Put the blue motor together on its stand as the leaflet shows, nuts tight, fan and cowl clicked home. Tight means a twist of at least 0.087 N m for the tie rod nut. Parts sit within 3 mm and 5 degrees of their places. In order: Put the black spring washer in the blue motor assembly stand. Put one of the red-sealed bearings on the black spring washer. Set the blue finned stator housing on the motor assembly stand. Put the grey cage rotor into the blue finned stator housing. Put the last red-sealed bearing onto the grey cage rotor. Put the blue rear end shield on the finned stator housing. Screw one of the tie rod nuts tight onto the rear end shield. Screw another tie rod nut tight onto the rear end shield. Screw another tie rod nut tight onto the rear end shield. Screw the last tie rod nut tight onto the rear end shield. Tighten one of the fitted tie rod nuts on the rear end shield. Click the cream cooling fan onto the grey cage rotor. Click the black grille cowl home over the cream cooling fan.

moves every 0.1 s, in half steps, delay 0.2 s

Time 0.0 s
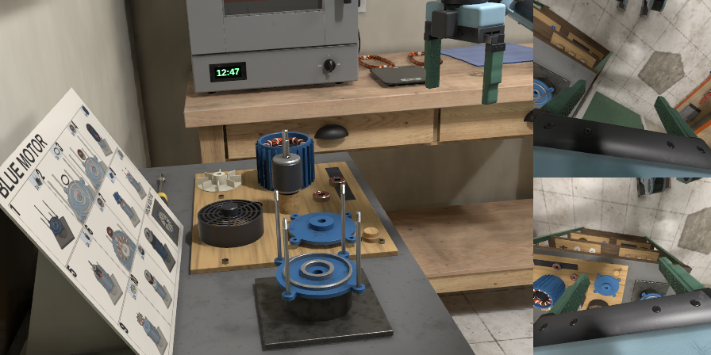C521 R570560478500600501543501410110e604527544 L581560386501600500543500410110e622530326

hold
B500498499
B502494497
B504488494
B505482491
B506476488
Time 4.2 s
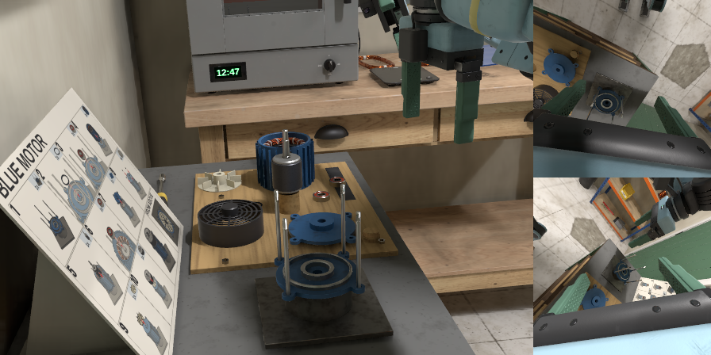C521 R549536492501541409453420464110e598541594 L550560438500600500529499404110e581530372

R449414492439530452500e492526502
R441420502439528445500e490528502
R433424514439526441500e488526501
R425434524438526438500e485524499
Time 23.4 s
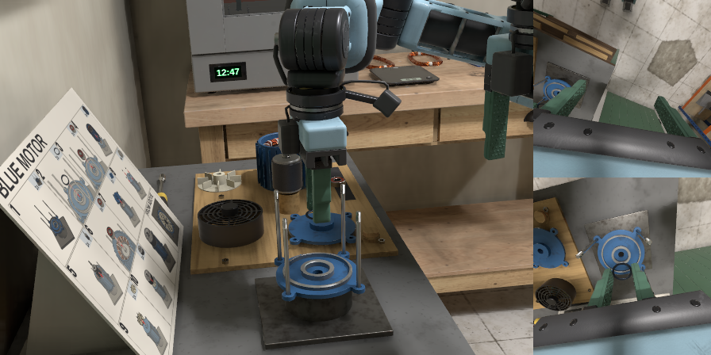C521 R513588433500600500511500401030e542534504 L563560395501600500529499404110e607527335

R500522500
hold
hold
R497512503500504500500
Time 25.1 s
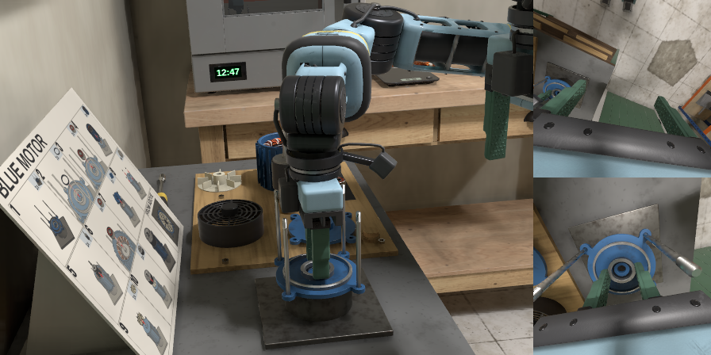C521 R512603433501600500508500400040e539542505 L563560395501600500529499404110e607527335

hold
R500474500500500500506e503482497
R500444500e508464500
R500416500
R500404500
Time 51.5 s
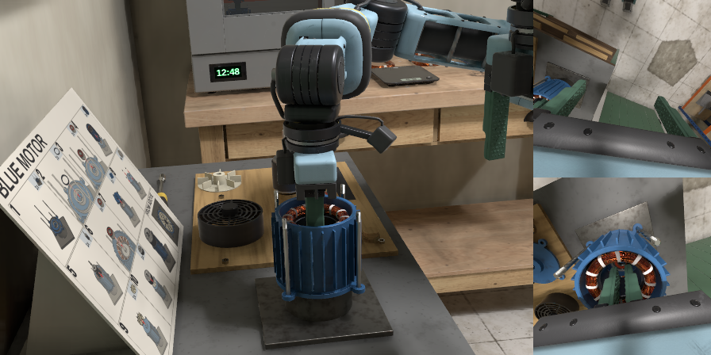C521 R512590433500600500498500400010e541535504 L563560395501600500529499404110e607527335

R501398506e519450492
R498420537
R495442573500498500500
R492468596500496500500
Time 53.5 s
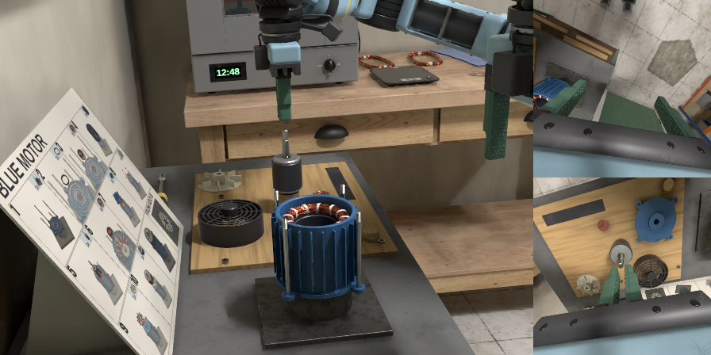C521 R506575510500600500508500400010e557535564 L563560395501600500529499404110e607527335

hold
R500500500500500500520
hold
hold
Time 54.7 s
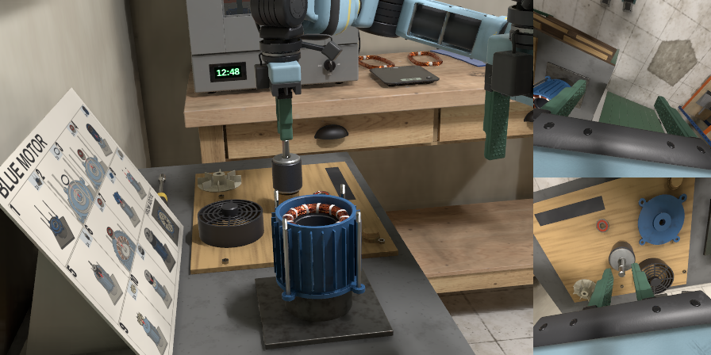C521 R505586510501600500508500400030e556539566 L563560395501600500529499404110e607527335

R500520500
hold
hold
hold
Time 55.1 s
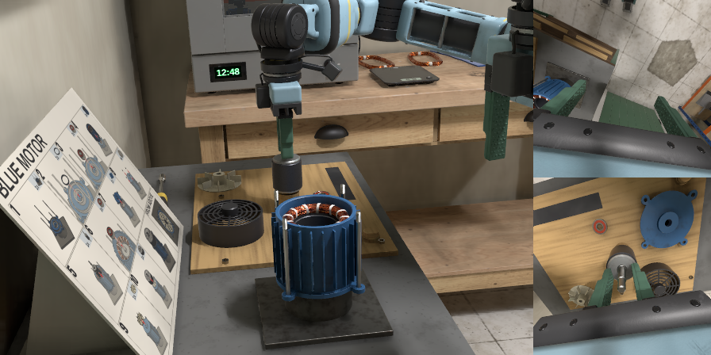C521 R505590510500600500508500400030e557541566 L563560395501600500529499404110e607527335

R500500500500500500470
hold
hold
hold
hold
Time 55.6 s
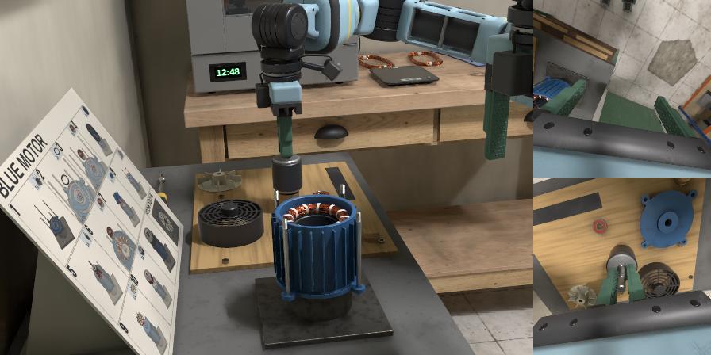C521 R505590510500600500508500400012e557541566 L563560395501600500529499404110e607527335

hold
R500484500
R500462500
R500430498
R503408493
R503394475e494454473
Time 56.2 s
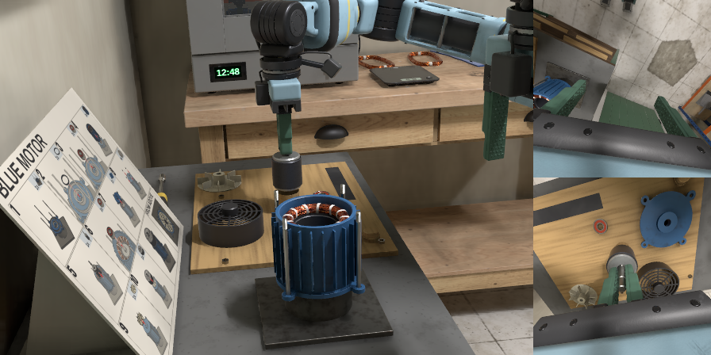C521 R505586510501600500508500400012e556539566 L563560395501600500529499404110e606527335

R505398454e487450458
R504412434e480454445
R506428421e479460439
R508438412e480460433
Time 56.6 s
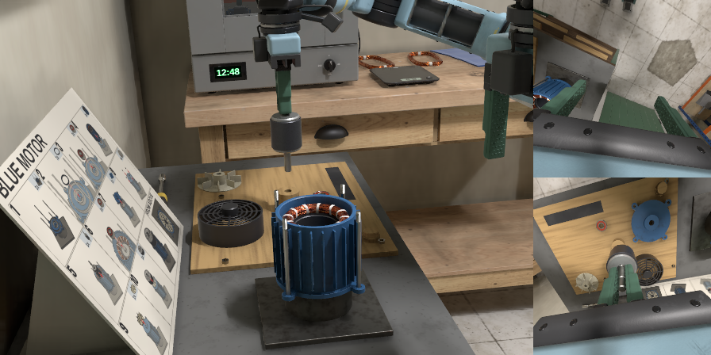C521 R506566503501600500508500400012e554529557 L563560395501600499529499404110e607527335

R509448408e480464426
R508454404e483468422
R508460402e487470419
R510464402e490472416
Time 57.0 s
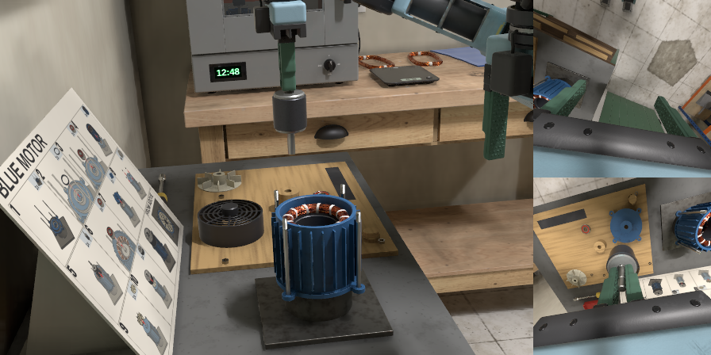C521 R507555484501600500508500400012e549522541 L563560395501600499529499404110e606527335

R509470400e494478413
R509474400e497482409
R509478398e502484403
R509486400e506490405
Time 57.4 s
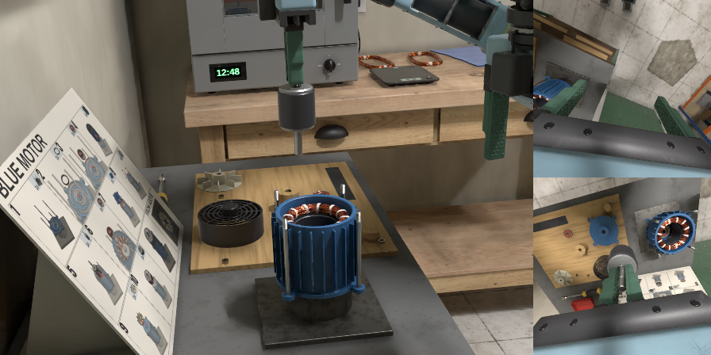C521 R509548463501600500508500400012e548517522 L563560395501600499529499404110e607527335

R508492404e509498406
R507502417e509504418
R506508431e511508434
R505516458e504510460
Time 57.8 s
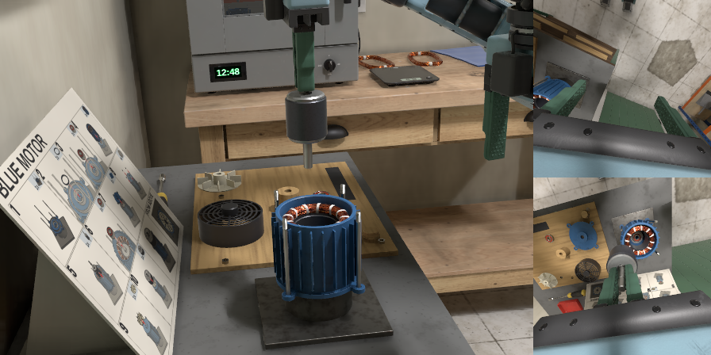C521 R511547442501600500508500400012e549516501 L563560395501600500529499404110e607527335

R504520479e499510488
R501510496e500504500
Re502500502
R500494502
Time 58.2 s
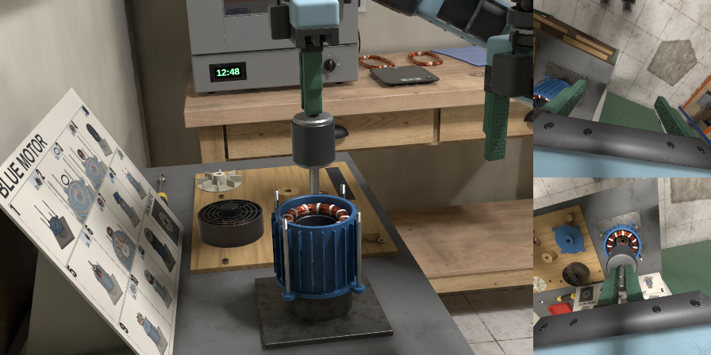C521 R512551433500600500508500400012e549518496 L563560395501600500529499404110e607527335

hold
R502496500
R502508502
R502522502
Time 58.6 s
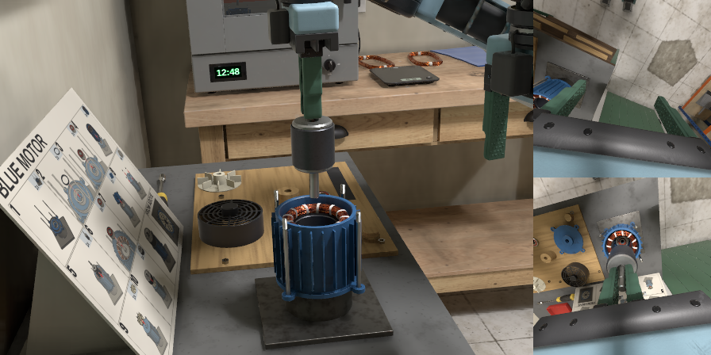C521 R512552433500600500508500400012e549519496 L563560395501600500529499404110e607527335

R502530502
R502530500e495510513
R500530500e495510513
R502530500e494514511
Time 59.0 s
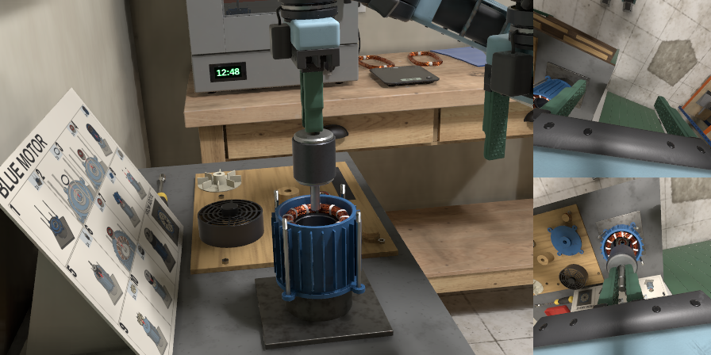C521 R512558433500600500508500400012e547521499 L563560395501600500529499404110e607527335

R502530502e493512508
R500530502e494512509
R500528500e496512511
R502530500e495512507
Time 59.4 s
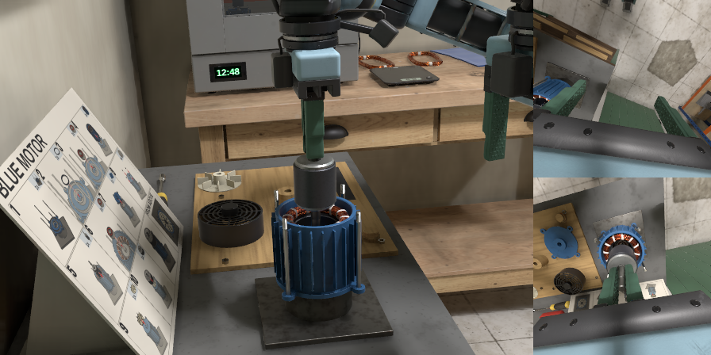C521 R512566433500600500508500400012e545524501 L563560395501600500529499404110e607527335

R502530500e495514507
R502528500e496514509
R502530502e495512507
R500532500e495514507
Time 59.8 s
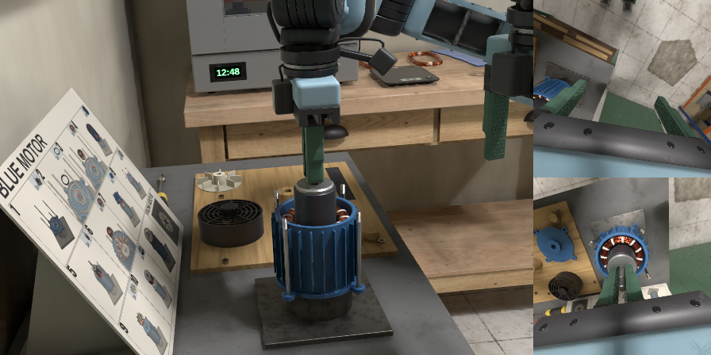C521 R512574433500600500508500400012e544528502 L563560395501600500529499404110e607527335

R500530500e495516505
R502530500e495516503
R502524500e497510503
R502518500e499508506
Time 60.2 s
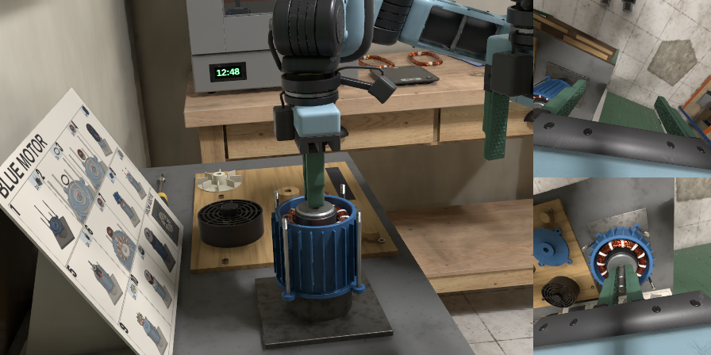C521 R512582433501600500508500400012e542532503 L563560395501600500529499404110e607527335

R502508500e500502502
hold
hold
hold
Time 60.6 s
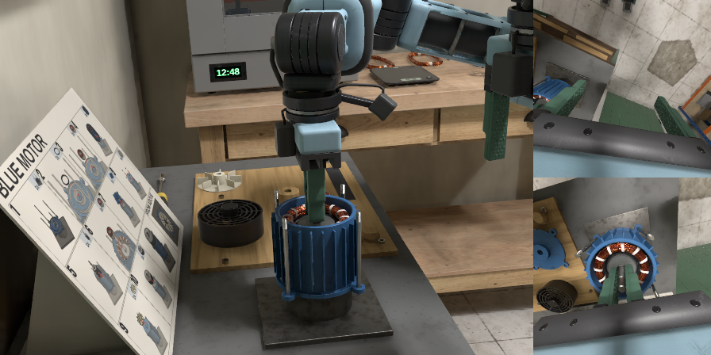C521 R512585433500600500508500400012e542532504 L563560395501600500529499404110e607527335

R500504500500500498516
R500500500
hold
hold
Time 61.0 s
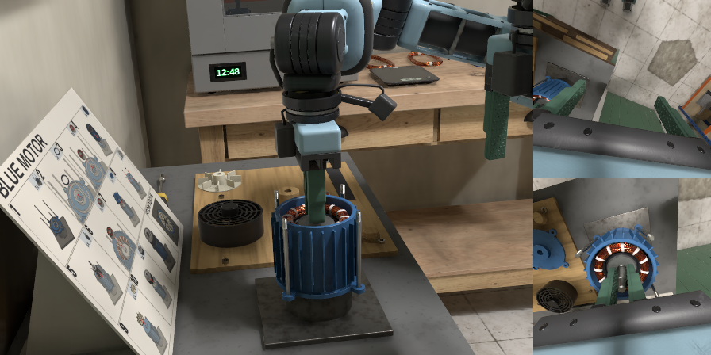C521 R512585433501600500508500400028e542532503 L563560395501600500529499404110e607527335

hold
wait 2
R500472500500500500512
R500442500
R502416502
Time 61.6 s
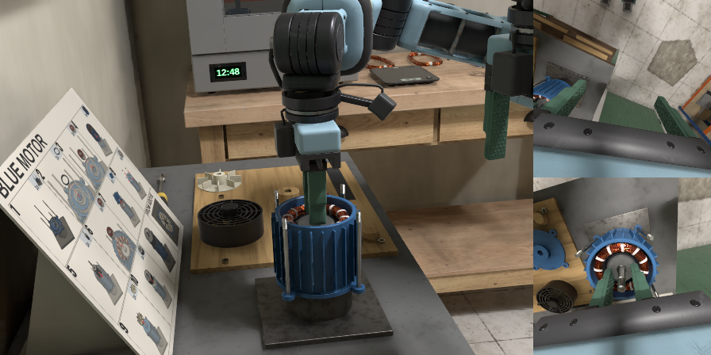C521 R512583433501600500508500400035e542532503 L563560395501600500529499404110e607527335

R504408507e518458496
R504422538e515458532
R507450572
R508484596
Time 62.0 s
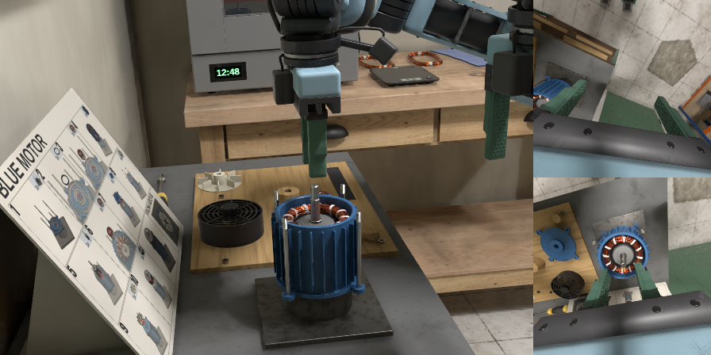C521 R513565436501600500508500400040e545523505 L563560395500600500529500404110e607527335

R511512602500500500500
R511530600e504514607
R511538598e509518600
R510542596e514522597
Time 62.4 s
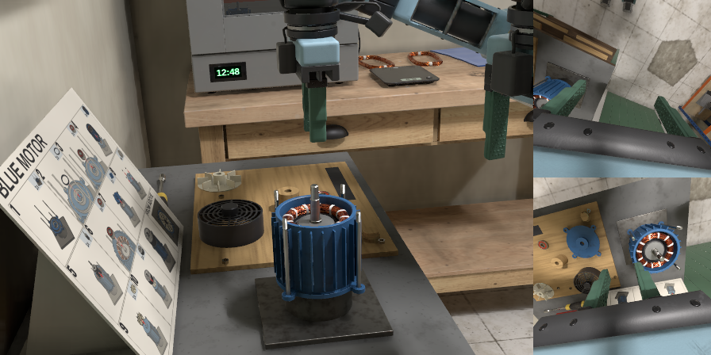C521 R515566458500600500508500400040e545524527 L563560395501600500529499404110e607527335

R510546596
R510550594
R511552592
R511554590
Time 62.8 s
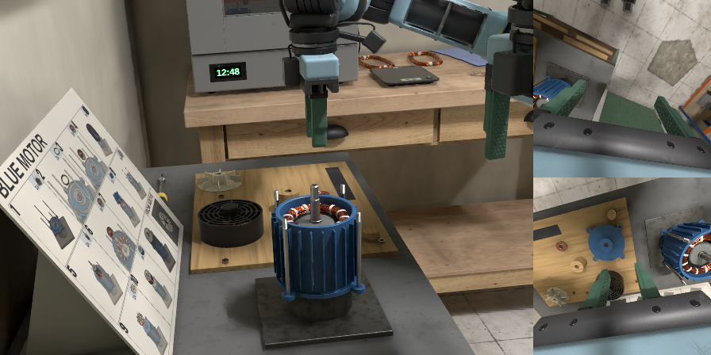C521 R517576478500600499508499400040e549530548 L563560395500600500529500404110e607527335

R509556590e537532576
R509560588
R510560586
R510564584
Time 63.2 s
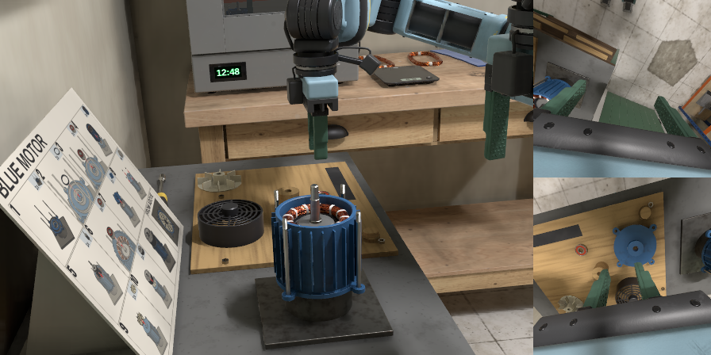C521 R519588498500600499508499400040e556538565 L563560395500600500529500404110e607527335

R509564580
R508560568
R507554554
R503544534
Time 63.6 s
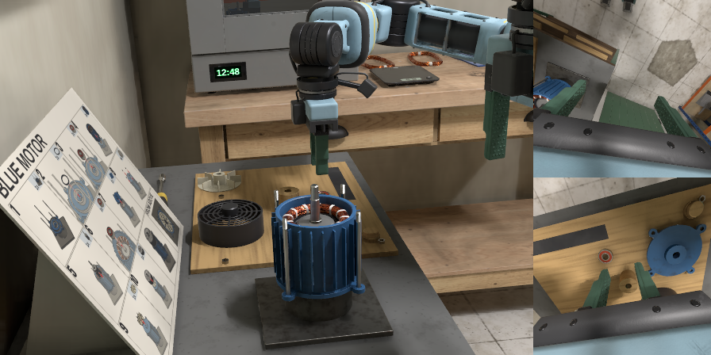C521 R521602515500600499508499400040e565547577 L563560395501600500529499404110e607527335

R502534520
R502518508
R500506502
hold
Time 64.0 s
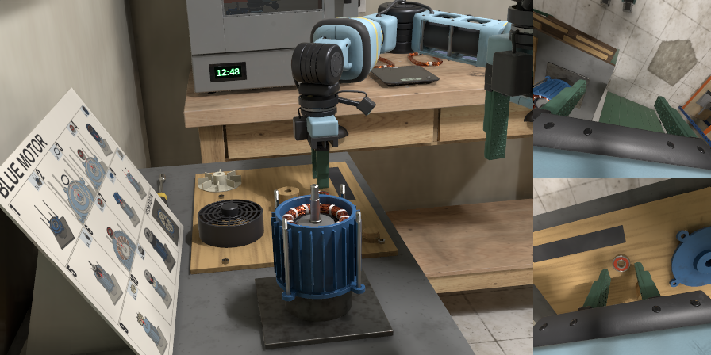C521 R521610520500600500508499400040e568550580 L563560395501600500529499404110e607527335

hold
R500514500500500500506
R502528500
R502530500e496502499
R500524500e496500499
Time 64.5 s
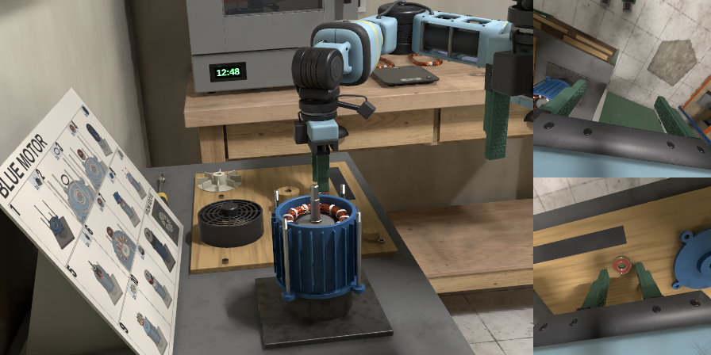C521 R521612520500600500508500400046e568551580 L563560395501600500529499404110e607527335

R500514500e498500498
hold
hold
hold
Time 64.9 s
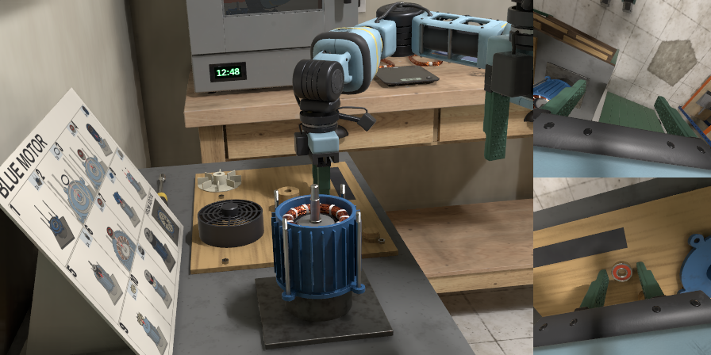C521 R521616520500600500508500400046e568551580 L563560395501600500529499404110e607527335

R500500500500500500482
hold
hold
hold
hold
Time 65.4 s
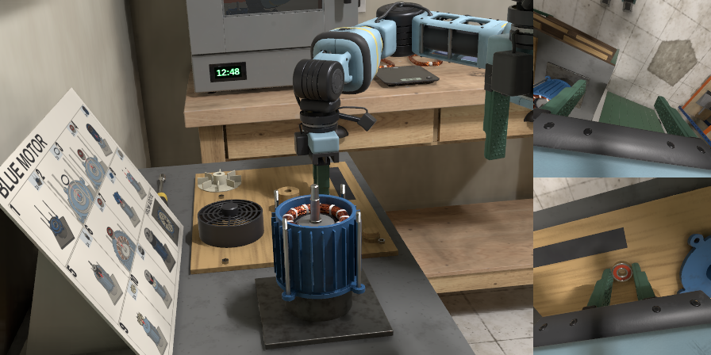C521 R521616520500600500508500400031e568551580 L563560395501600500529499404110e607527335

R500500500500500500495
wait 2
R500478498
R498454492
R497438468
R494432442
R490432424
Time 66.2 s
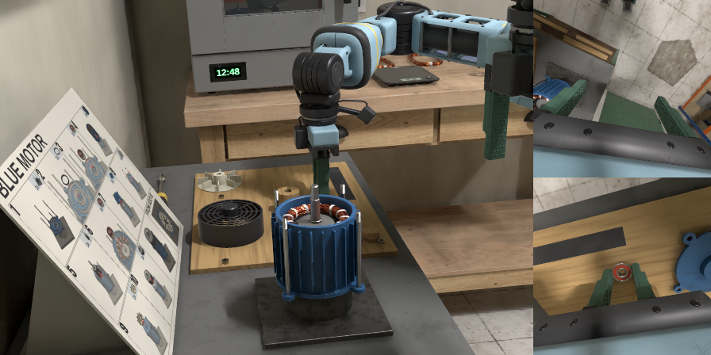C521 R521609519500600499508499400031e567549579 L563560395501600500529499404110e607527335

R489436419e453456443
R490440414
R491442412
R491446410
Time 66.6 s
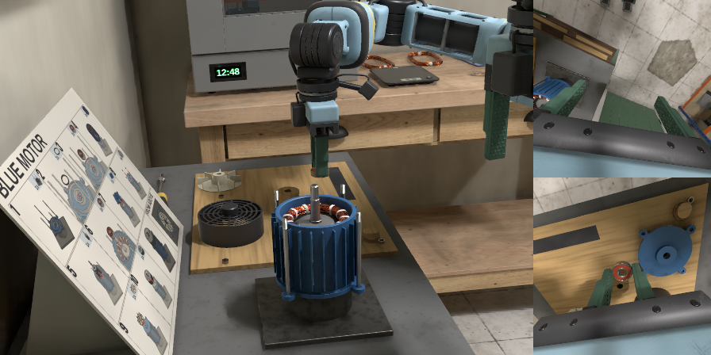C521 R519595502500600500508500400031e557540566 L563560395501600500529499404110e606527335

R489448410
R489450410e469462423
R489452408
R490454406
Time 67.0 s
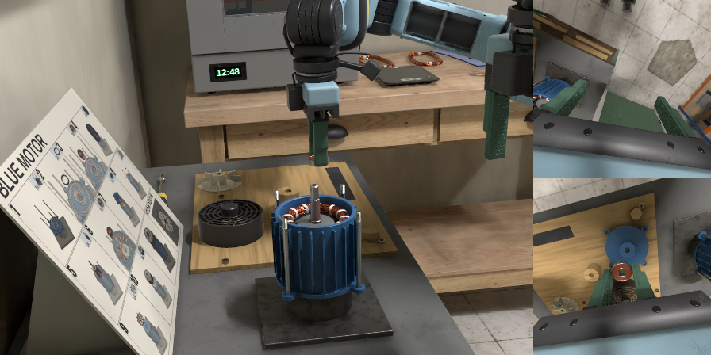C521 R517583483501600500508500400031e549533550 L563560395501600500529499404110e607527335

R490458406
R488458404
R490462404e492476404
R490468404e497478400
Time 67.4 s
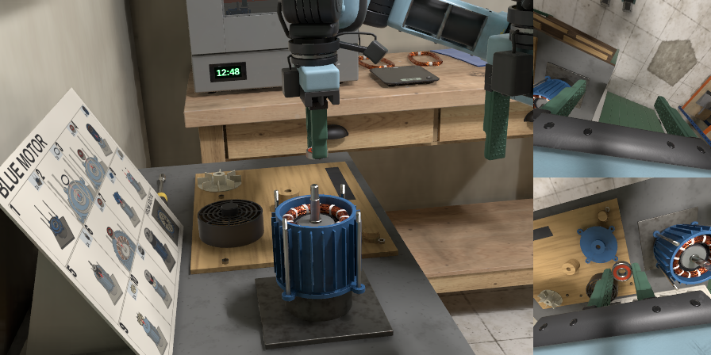C521 R515574463501600500508500400031e544527530 L563560395501600499529499404110e607527335

R490476406e502486402
R492488416e504494411
R491502430
R492516455
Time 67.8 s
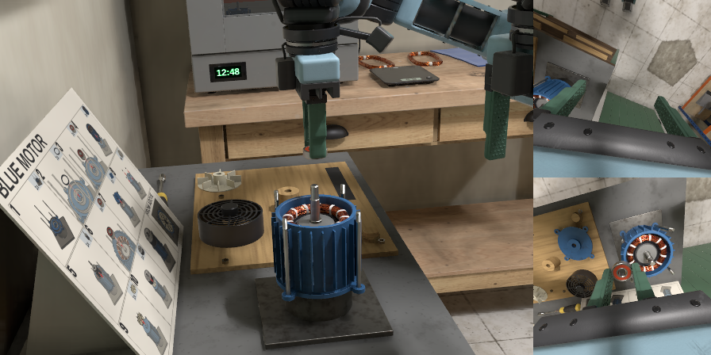C521 R513567442501600500508500400031e544524508 L563560395501600500529499404110e607527335

R497526476
R498518492
hold
hold
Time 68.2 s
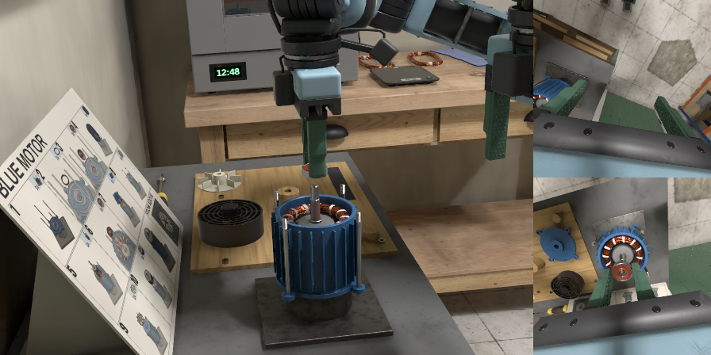C521 R512571433501600500508500400031e544526502 L563560395501600500529499404110e607527335

R500512500
R500524502
R498528502
R498526500
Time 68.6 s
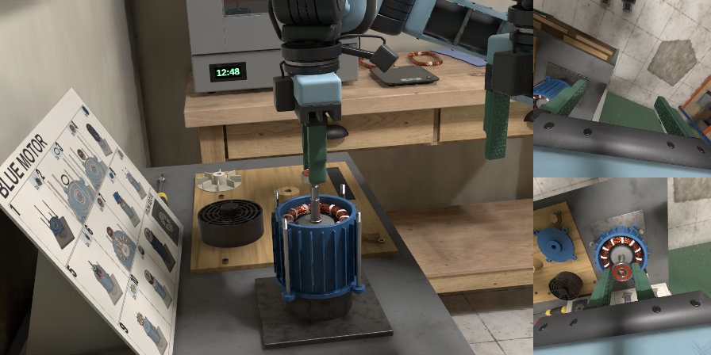C521 R512573433500600500508500400031e544527502 L563560395500600500529499404110e607527335

R500528500
R500528500
R500528500
R500528500
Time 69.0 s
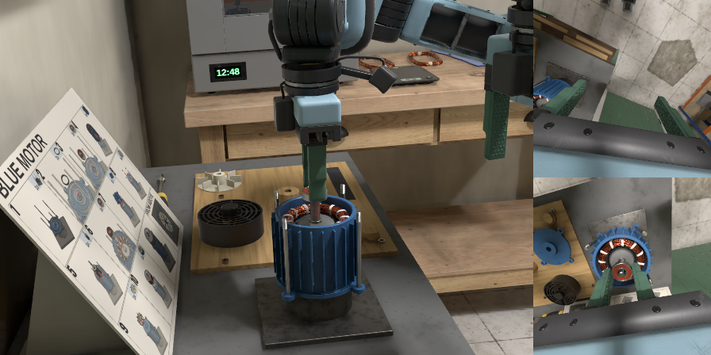C521 R512579433500600500508500400031e543530503 L563560395501600500529499404110e607527335

R500526500
R500522500
R500512500e500500502
Re502494500
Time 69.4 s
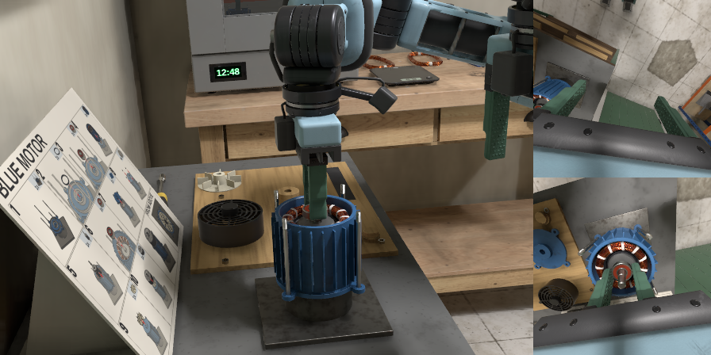C521 R512585433500600500508500400031e542533504 L563560395501600500529499404110e607527335

R500506500
hold
R500506500500500500514
R500504500500500500506
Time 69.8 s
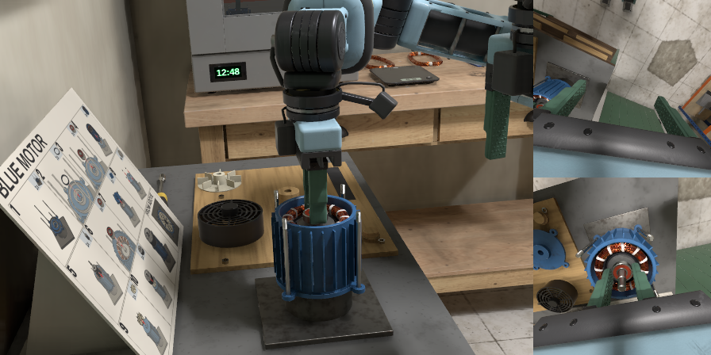C521 R512585433500600500508500400031e542532504 L563560395500600500529499404110e607527335

R500498500
hold
hold
R500498500
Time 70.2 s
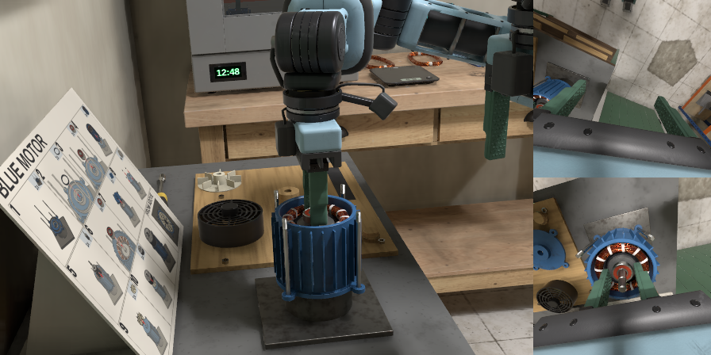C521 R512585433500600500508500400037e542532504 L563560395501600500529499404110e607527335

hold
hold
hold
R500472500500500500503
R500440500
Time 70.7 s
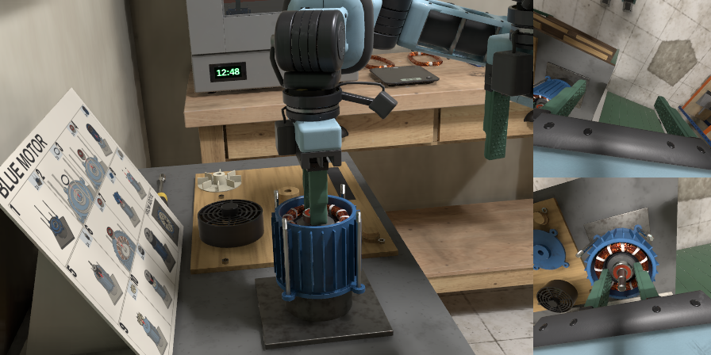C521 R512585433500600500508500400037e542532504 L563560395501600500529499404110e607527335

R500410502
R502402512
R507422543500502500500e511460530
R510458578500506500500e504474575
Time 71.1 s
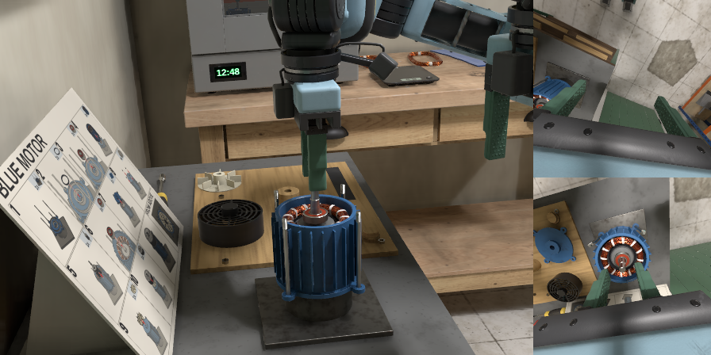C521 R512568434500600499508499400040e545525503 L563560395501600500529499404110e607527335

R510502596500508500500e499494600
R511538600500506500500e498512607
R512560594502506498500e501524602
R512568587502506498500
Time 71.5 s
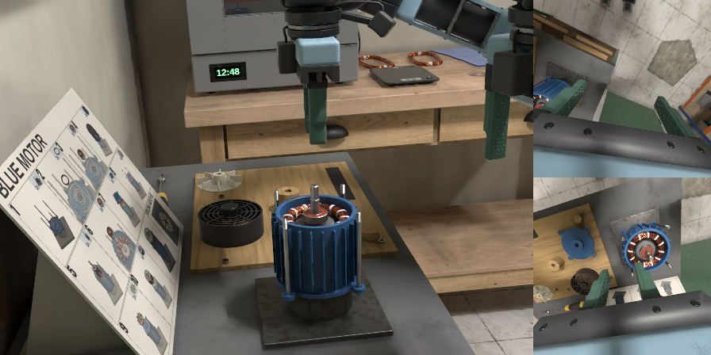C521 R514566453500600499504499400040e545523523 L563560395500600500529499404110e607527335

R512574583500506498500
R511580580500506500500
R510584574500504500500
R508586566500504500500e515536562
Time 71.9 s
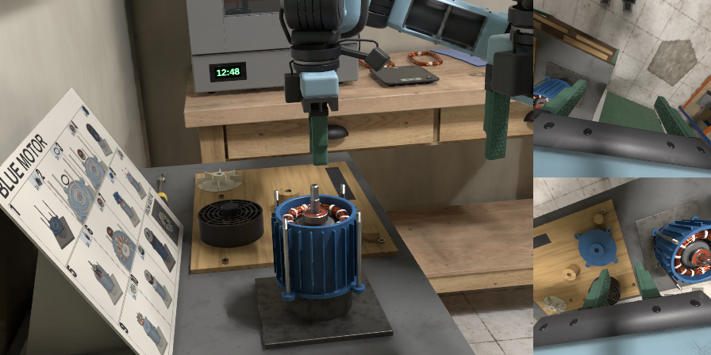C521 R517582471500600499499499400040e546531542 L563560395500600500529500404110e607527335

R507580552
R506572538500502500500
R503558522
R500542510
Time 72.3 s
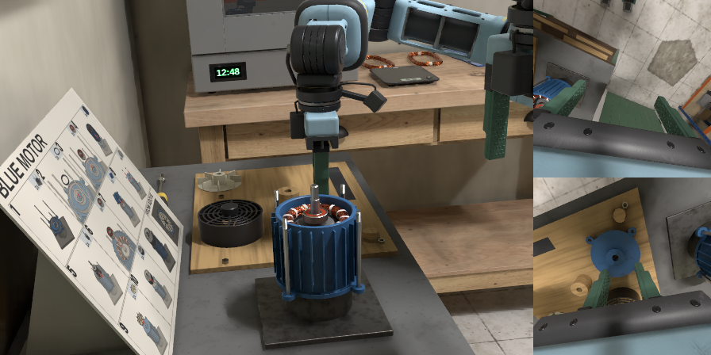C521 R518600483500600499497499400040e548539553 L563560395500600500529499404110e607527335

R501522504
hold
R500500500
hold
